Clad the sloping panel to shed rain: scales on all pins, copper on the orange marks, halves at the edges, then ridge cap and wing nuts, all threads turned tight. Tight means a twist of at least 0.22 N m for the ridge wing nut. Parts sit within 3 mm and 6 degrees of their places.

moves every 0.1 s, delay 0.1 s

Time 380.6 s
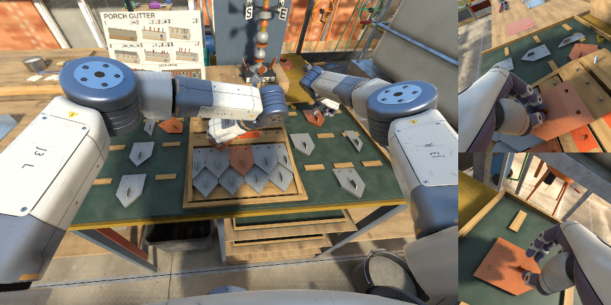C549 R597623412504598520599494509020t515529624i524564626m506564625r490540566l479539559e579554320 L495606355489593535599508509000t515461624i524448626m506447625r490457556l478459551e452545315

L510517498
hold
L499500500
hold
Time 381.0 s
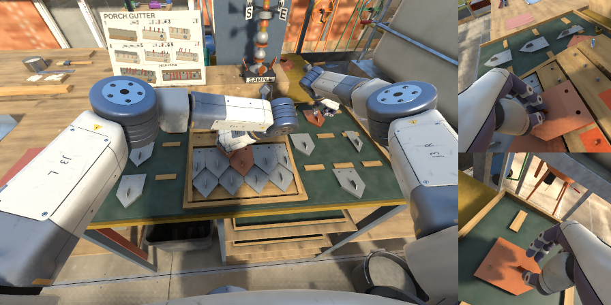C549 R597623412504598520599494509020t515529624i524564626m506564625r490540566l479539559e580554320 L498611355489593536599508510000t515461624i524448626m506447625r490457556l478459551e455549315

hold
R499504500 L500503502498499500500
R498508500500501499500 L500506503496498499500
R499509500 L500508503
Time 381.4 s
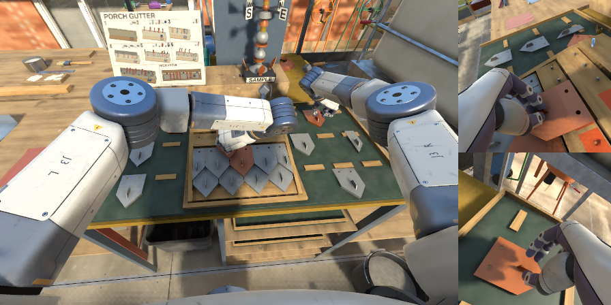C549 R597624412504598520599494508020t515529624i524564626m506564625r490540566l479539559e579555320 L498611356489593535599508510000t515461624i524448626m506447625r490457556l478459551e455549315

R500507501 L500507502
R500506500e497503500 L500507501e499512500
R500505500e497504500 L500506500e498513501
R500503500
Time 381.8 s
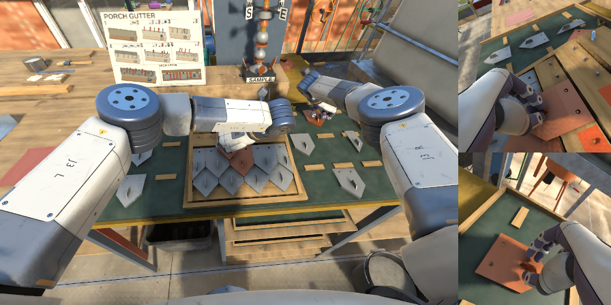C549 R596627412505598520599493508020t515529624i524564626m506564625r490540566l479539559e577557321 L498614356490594533599507511000t515461624i524448626m506447625r490457556l478459551e455552315

L499502501
L500501500
L500501500
Lm500506497
R500501500t500505500i500494500m500495500 Lt501491497i499505498m500503499
R500503500499500501500 Lt499500500i500501500m499500500
